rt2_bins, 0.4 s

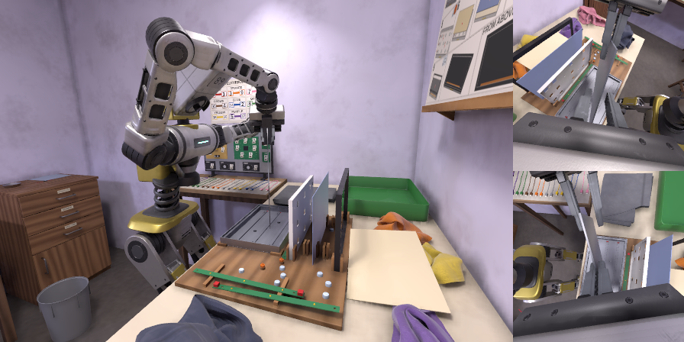R 340 41 332, -12 48 -87, 97 24 0, 2. L 319 131 321, 17 -73 -66, -97 -24 1, 26. Base. Camera 550 -805 401, -28 94 -20, 96 28 -4

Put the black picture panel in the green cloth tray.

0 128 128 128 128 128 128 254 129 121 122 128 128 128 196 128 128 128
